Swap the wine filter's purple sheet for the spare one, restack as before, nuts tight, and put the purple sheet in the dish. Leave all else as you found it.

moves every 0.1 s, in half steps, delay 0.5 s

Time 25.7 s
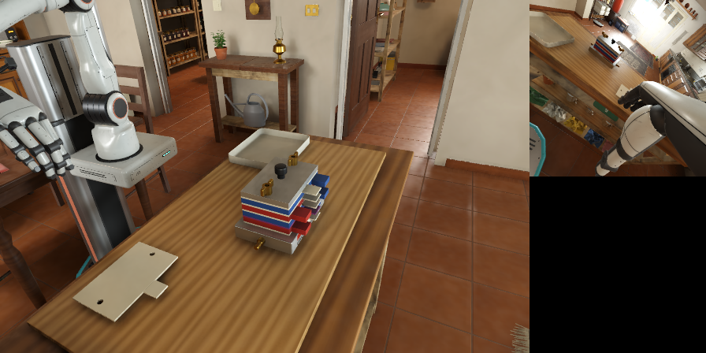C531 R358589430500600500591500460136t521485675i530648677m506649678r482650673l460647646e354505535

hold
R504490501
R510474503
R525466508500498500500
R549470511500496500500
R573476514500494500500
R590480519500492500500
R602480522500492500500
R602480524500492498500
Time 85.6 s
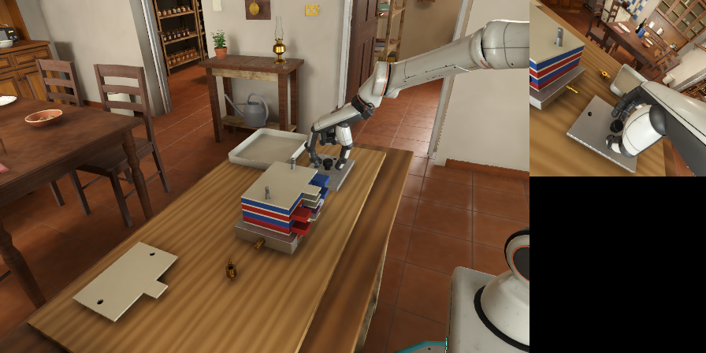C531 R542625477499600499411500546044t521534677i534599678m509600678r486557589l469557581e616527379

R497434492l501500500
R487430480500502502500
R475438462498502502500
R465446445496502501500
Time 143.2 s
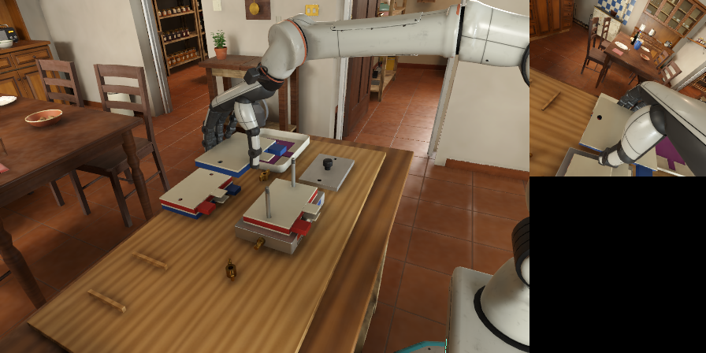C531 R480588426490599489418498557115t522500677i530635678m506638678r482640672l461633653e608527370

R526530487499498496500
R511530495
R504520499
hold
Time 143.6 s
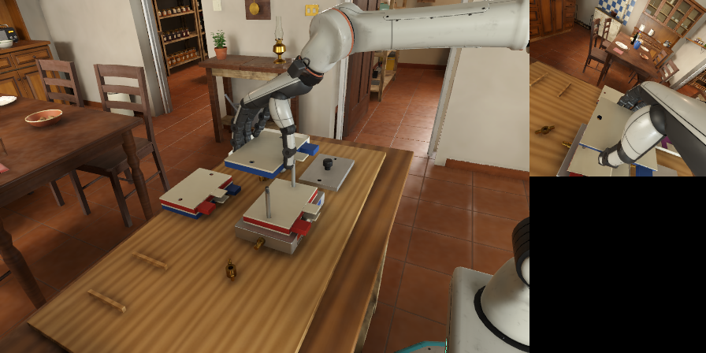C531 R496585418490599489418498557115t522500677i530635679m506638678r482640673l461633653e622525363

hold
hold
R502504500502498498500
R504512501505496497500
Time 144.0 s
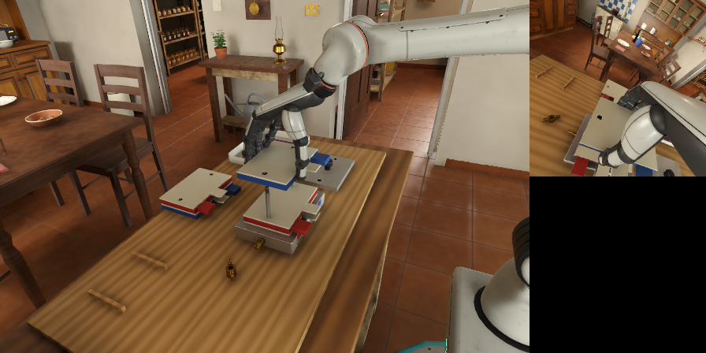C531 R501592415491599488418499557115t522500677i530635679m506638678r482640673l461633653e628525360

R504516501505496497500
R504518501
R502518500
R502518500
R502518500
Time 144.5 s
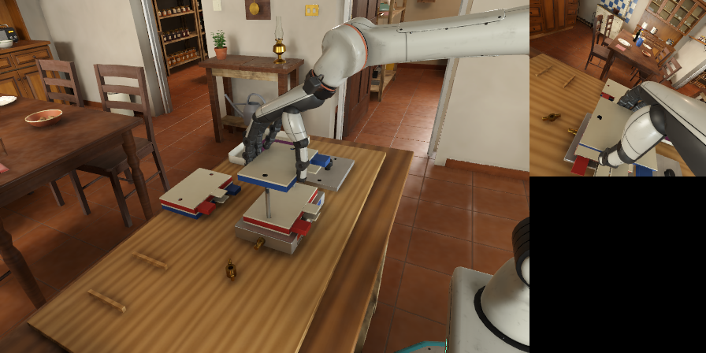C531 R501593415493599489417500556115t522500677i530635679m506638678r482640673l461633653e627525360

R502516500
R502508500
hold
hold
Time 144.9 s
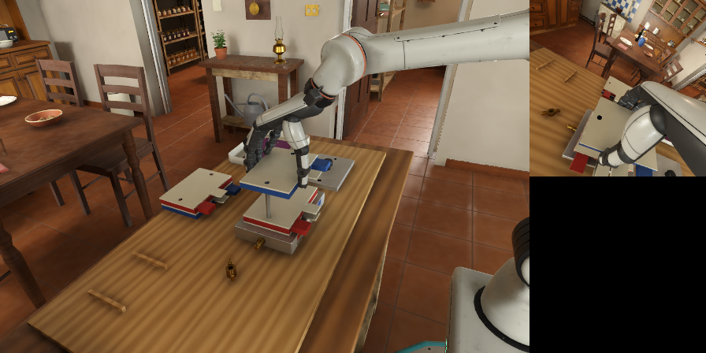C531 R501597416494599491416500555115t522500677i530635679m506638678r482640673l461633653e627525361

hold
R502500500
R500504500500502500500
R500512500
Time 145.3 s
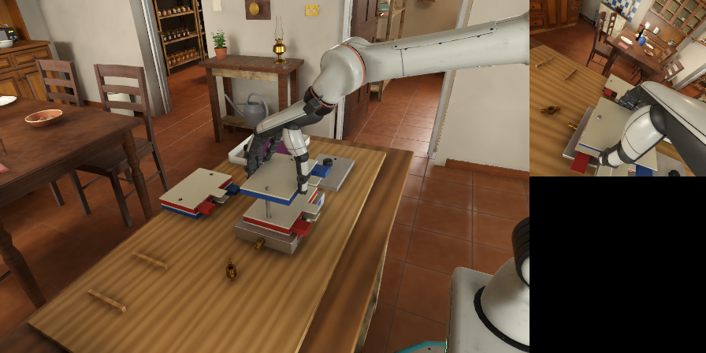C531 R501601416494599491416500555115t522500677i530635679m506638678r482640673l461633653e627525361

R502520500
R502530500
R502538500
R502542500
R502538500
